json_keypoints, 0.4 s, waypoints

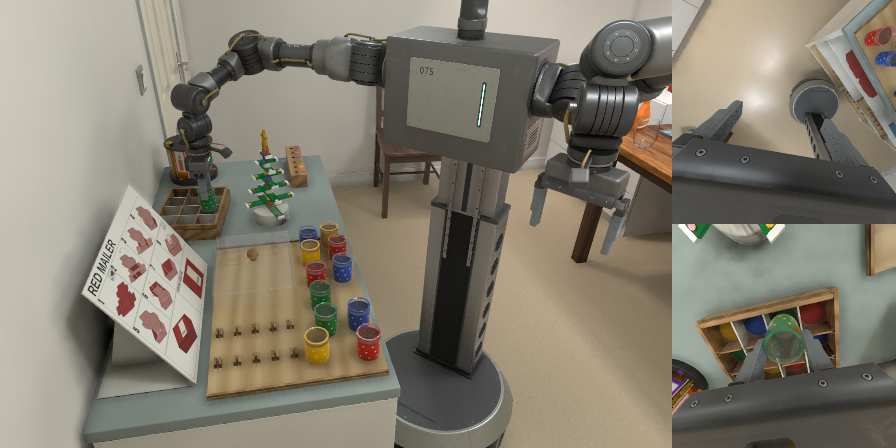R 348 -661 112, -1 -1 -100, 78 63 -1, 49. L 408 351 359, 0 0 -100, -19 -98 0, 110. Base. Camera 1195 443 801, -69 -50 -52, -58 81 -1
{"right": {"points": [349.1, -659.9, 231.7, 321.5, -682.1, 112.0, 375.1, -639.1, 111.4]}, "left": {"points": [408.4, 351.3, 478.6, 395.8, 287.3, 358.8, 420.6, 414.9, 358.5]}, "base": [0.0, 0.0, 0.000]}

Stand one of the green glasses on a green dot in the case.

{"right": {"points": [349.0, -660.7, 193.8, 324.4, -680.3, 73.9, 373.4, -641.5, 73.8]}, "left": {"points": [408.4, 351.4, 478.5, 396.1, 287.5, 358.5, 419.9, 415.3, 358.5]}}
